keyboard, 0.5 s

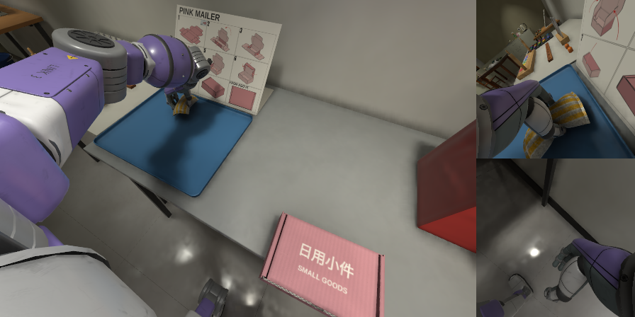R 221 818 -293, -56 80 22, 74 61 -30, 45, tips 15 17 124, 21 77 125, 4 77 125, -13 77 122. L -218 475 595, 0 100 0, 94 0 -35, 20, tips 16 -24 125, 21 -61 126, 4 -57 125, -13 -56 122. Base. Head 32 54. Camera 1255, 0 81 58, 100 0 0

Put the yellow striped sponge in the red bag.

R> x1 L> r53 x14 thumb 0 1 0 ring 0 1 0
